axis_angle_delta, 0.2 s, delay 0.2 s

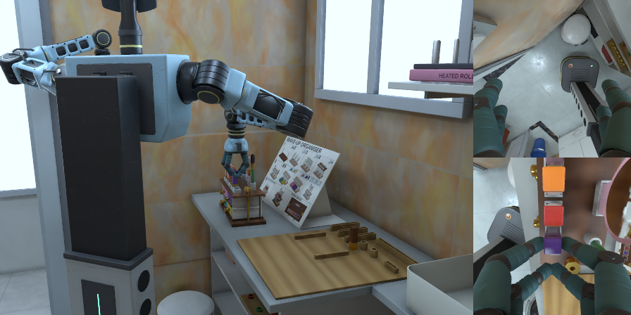R 419 -163 186, 1 3 -100, 57 -82 -2, 14, tips 18 -14 131, 19 16 130, -19 5 130, -19 -6 130. L 353 336 451, 0 0 -100, 0 -100 0, 112, tips 19 66 131, 19 -66 131, -19 -66 131, -19 66 131. Base. Camera -952 -696 568, 91 35 -21, 36 -93 -1

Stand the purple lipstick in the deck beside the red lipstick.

right position: 0.0 0.0 0.0; rotation: -0.15 0.98 -0.11 0.1; gripper: 3.1; thumb: 0.0 -1.0 0.0; index: 0.0 1.1 0.0; middle: 0.0 1.5 0.0; ring: 0.0 -1.4 0.0
left position: 0.0 0.0 0.0; rotation: 0.55 -0.84 0.06 0.1
base: 0.0 0.0 0.0
